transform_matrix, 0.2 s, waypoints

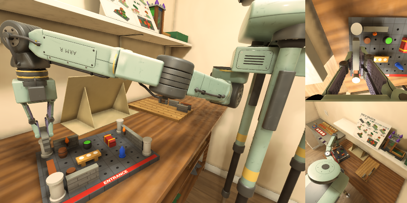R 692 463 141, 0 0 -100, -38 -93 0, 15. Base. Camera 254 662 355, 41 -87 -28, -90 -44 6
matrix: 0.925 -0.380 0.002 0.692 -0.380 -0.925 0.002 0.463 0.001 -0.002 -1.000 0.141; gripper: 0.015
base: 0.000 0.000 0.000

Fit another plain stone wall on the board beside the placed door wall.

matrix: 0.922 -0.388 0.001 0.693 -0.388 -0.922 0.001 0.463 0.000 -0.002 -1.000 0.119; gripper: 0.000
